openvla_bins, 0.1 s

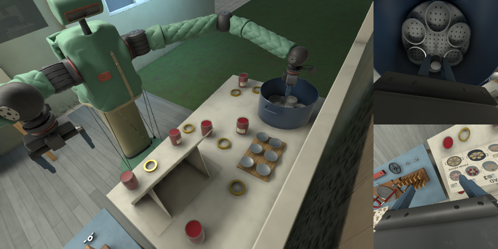R -346 95 572, 14 70 70, 74 -54 40, 110. L 562 -181 1052, 14 70 70, -42 68 -60, 25. Base. Camera 1621, -14 -70 -70

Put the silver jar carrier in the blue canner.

128 128 128 128 128 128 255 128 130 130 128 128 128 34 128 128 128
